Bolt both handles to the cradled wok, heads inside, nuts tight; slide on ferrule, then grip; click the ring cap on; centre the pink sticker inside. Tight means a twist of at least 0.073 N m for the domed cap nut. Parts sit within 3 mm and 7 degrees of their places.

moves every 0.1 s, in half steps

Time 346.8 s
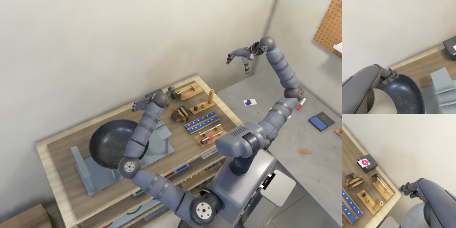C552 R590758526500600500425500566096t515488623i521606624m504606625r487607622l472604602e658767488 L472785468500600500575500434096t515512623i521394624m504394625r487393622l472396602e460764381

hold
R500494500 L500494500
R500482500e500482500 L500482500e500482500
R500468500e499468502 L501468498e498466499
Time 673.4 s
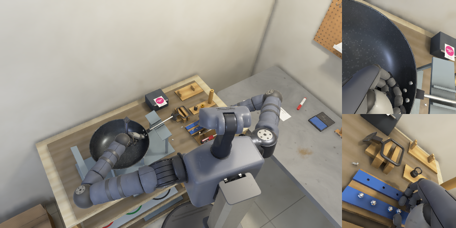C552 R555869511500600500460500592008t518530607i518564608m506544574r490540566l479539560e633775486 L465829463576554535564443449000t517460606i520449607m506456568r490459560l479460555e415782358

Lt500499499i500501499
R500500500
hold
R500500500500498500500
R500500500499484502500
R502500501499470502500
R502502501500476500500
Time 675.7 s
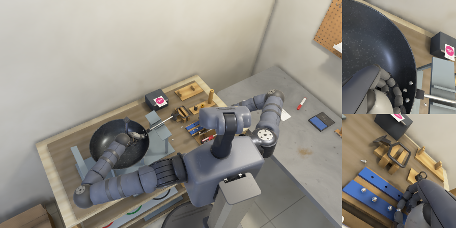C552 R555869512500600500447500585000t517535606i519555608m506544569r490540562l479540556e635774485 L465829463576554535564443449000t517461606i519449607m506456568r490459560l479460555e415782358

Rr500501498 Lt500499499
hold
R500496500
R500494500
R500492500
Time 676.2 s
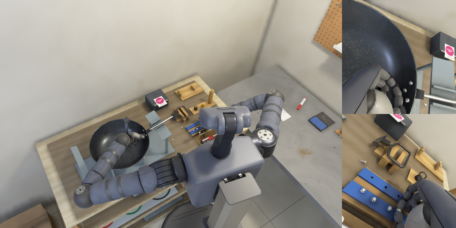C552 R555868512500600500447500585000t517535606i519555608m506544567r490541560l479540555e635774485 L465829463576554535564443449000t517461606i519449607m506456568r490459560l479460555e415782358

R500492500
hold
hold
hold
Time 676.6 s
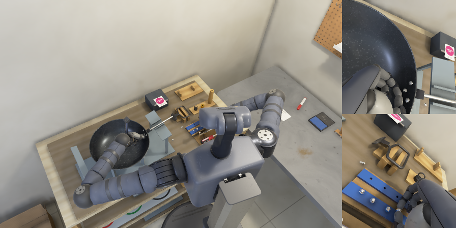C552 R555867512500600500447500585000t517535606i519555608m506544567r490541560l479540555e635773485 L465829463576554535564443449000t517461606i519449607m506456568r490459560l479460555e415782358

R500480500e501478503
R496458498499500502500
R486446496492502507500
R475448491485504513500
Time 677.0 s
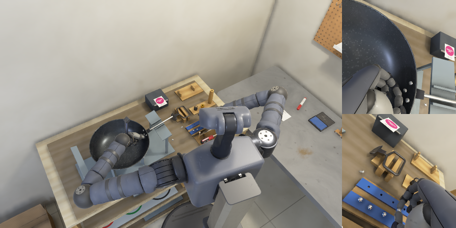C552 R553859511496600496448501585000t517535606i519555608m506544567r490541560l479540555e636768485 L465829463576554535564443449000t517461606i519449607m506456568r490459560l479460555e415782358

R461458489478504519500
R451472487471506524500
R447480485470506528500
R446480484472506529500e486496507
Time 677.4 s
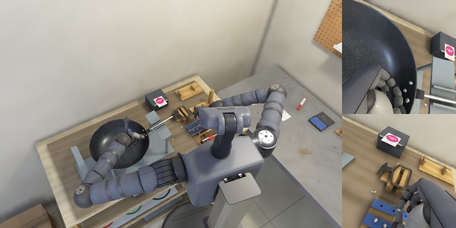C552 R542852507477595477450509586000t517535606i519555608m506544567r490541560l479540555e635765486 L465829463576554535564442449000t517461606i519449607m506456568r490459560l479460555e415782358

R446480482472508529500e483496508
R448480483472508529500
R448482483472506529500
R446482482472506529500
